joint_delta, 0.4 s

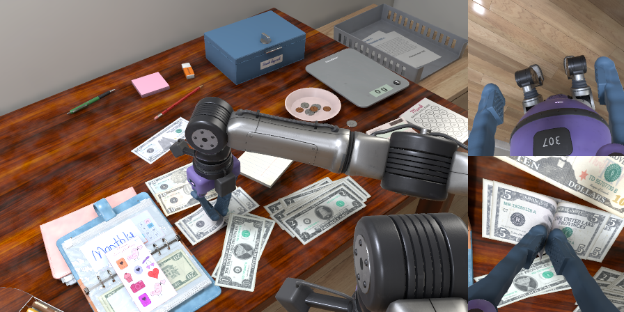R joints 75 25 -42 29 46 -95 41, 670 -428 24, 2 -1 -100, -72 -70 0, 1. L joints 103 1 -79 79 -79 103 -99, 442 -57 219, 0 0 -100, 0 -100 0, 100. Torso joints 91. Camera 528 159 725, 13 -72 -68, -99 -14 -4

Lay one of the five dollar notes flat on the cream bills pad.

R544482494498481477513499 L500501500501500499501500
